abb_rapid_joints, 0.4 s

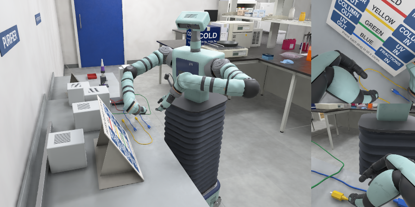R joints 80 21 -92 64 -122 146 34, 374 -125 916, -19 -66 -73, -96 30 -1, 16, tips 13 20 104, 13 59 105, 5 36 63. L joints 63 75 -53 125 -116 67 -77, 443 132 1077, -6 -84 -55, -69 -36 63, 16, tips 13 -19 104, 13 -59 105, 5 -37 62. Torso joints 296. Base. Camera 1218 1000 1582, -61 -69 -39, -76 66 1
T_ROB_R: MoveAbsJ [80.2,21.1,-91.9,64.1,-121.8,146.2,33.6], vmax, fine, tool0;
T_ROB_R: g_MoveTo 15.6;
T_ROB_R: Set_thumb [12.9,19.6,104.0];
T_ROB_R: Set_index [13.0,59.1,104.9];
T_ROB_R: Set_middle [5.4,36.4,62.8];
T_ROB_L: MoveAbsJ [63.2,75.4,-53.2,124.7,-116.2,66.7,-76.9], vmax, fine, tool0;
T_ROB_L: g_MoveTo 16.4;
T_ROB_L: Set_thumb [13.3,-19.1,104.1];
T_ROB_L: Set_index [13.0,-59.1,105.4];
T_ROB_L: Set_middle [5.3,-37.1,61.8];
Set_torso [295.9];
Set_base [0.0,0.0,0.0];

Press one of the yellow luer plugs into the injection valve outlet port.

T_ROB_R: MoveAbsJ [74.4,24.6,-90.5,67.5,-125.5,143.2,35.2], vmax, fine, tool0;
T_ROB_R: g_MoveTo 15.8;
T_ROB_R: Set_thumb [13.0,19.4,104.0];
T_ROB_R: Set_index [12.8,59.2,104.9];
T_ROB_R: Set_middle [5.3,36.4,62.9];
T_ROB_L: g_MoveTo 16.8;
T_ROB_L: Set_thumb [13.5,-19.3,104.8];
T_ROB_L: Set_index [13.0,-59.7,105.9];
T_ROB_L: Set_middle [5.3,-37.2,61.3];
